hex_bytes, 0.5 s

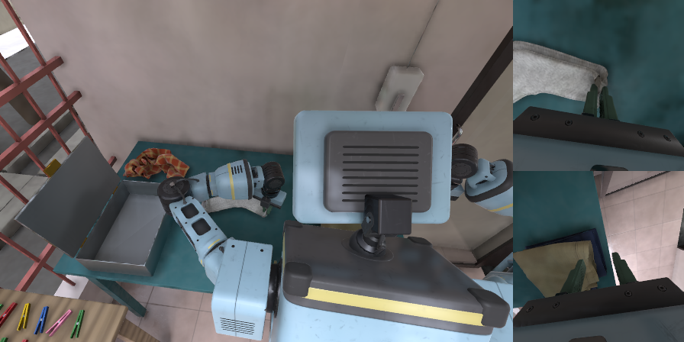R 538 666 463, 0 100 0, 99 0 -13, 49. L 55 831 557, -4 100 3, 90 5 -43, 6. Base. Camera 1569, 1 74 68, 100 -2 0

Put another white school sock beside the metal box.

8008008008008008008D98007A072F4487E47FAEF7800800800
